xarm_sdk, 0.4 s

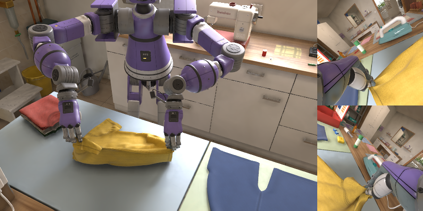R 638 -186 189, 11 1 -99, 96 26 11, 0, tips 15 41 124, 22 50 125, 4 49 125, -13 47 121. L 598 134 127, 11 2 -99, -99 0 -11, 0, tips 12 -50 122, 21 -45 124, 1 -52 126, -13 -47 122. Base. Camera 1294 127 850, -79 -4 -61, -5 100 0
right.set_servo_cartesian([637.6, -185.9, 188.8, 173.7, 1.0, 105.1])
right.set_gripper_position(0)
right.move_thumb(14.8, 41.0, 124.3)
right.move_index(22.0, 49.6, 125.5)
right.move_middle(3.8, 49.1, 125.4)
right.move_ring(-12.6, 46.7, 121.4)
left.set_servo_cartesian([598.0, 133.7, 126.9, -173.4, 1.0, -89.8])
left.set_gripper_position(0)
left.move_thumb(11.7, -49.9, 122.1)
left.move_index(20.8, -44.6, 123.6)
left.move_middle(0.9, -52.2, 126.4)
left.move_ring(-12.7, -46.6, 122.0)
base.move(0.0, 0.0, 0.0)

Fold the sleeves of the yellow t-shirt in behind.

right.set_servo_cartesian([672.5, -181.6, 154.3, 172.7, 1.2, 105.1])
right.move_thumb(20.4, 78.0, 103.8)
right.move_index(17.7, 25.4, 112.4)
right.move_middle(4.9, 37.7, 119.0)
right.move_ring(-12.6, 46.8, 121.1)
left.set_servo_cartesian([633.5, 137.3, 91.8, -172.4, 0.6, -88.2])
left.move_thumb(19.3, -79.9, 103.8)
left.move_index(18.4, -26.2, 113.8)
left.move_middle(5.5, -38.4, 119.3)
base.move(0.0, 0.1, 0.0)
